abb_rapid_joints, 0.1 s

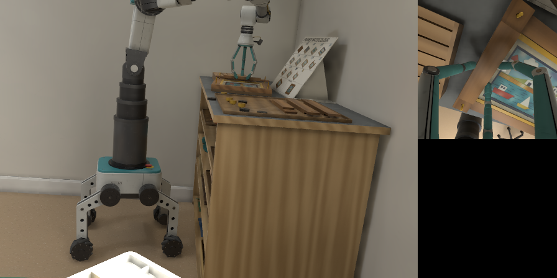R joints 110 25 -111 94 -78 75 -8, 523 -10 852, 0 0 -100, -30 -95 0, 48, tips 0 -31 200, 25 16 200, -25 16 200. Torso joints 271. Base. Camera -105 -1951 1016, 24 94 -23, 97 -22 8
MoveAbsJ [109.7,24.7,-110.9,93.6,-78.1,74.5,-7.6], vmax, fine, tool0;
g_MoveTo 47.6;
Set_thumb [0.0,-31.1,200.0];
Set_index [25.0,16.3,199.8];
Set_middle [-24.9,16.2,199.7];
Set_torso [271.3];
Set_base [0.0,0.0,0.0];

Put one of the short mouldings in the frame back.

MoveAbsJ [109.1,24.6,-111.1,93.5,-78.6,74.0,-7.6], vmax, fine, tool0;
g_MoveTo 32.7;
Set_thumb [0.0,-11.7,195.1];
Set_index [18.3,3.3,196.8];
Set_middle [-17.4,3.4,196.5];
Set_base [0.0,-0.1,0.0];
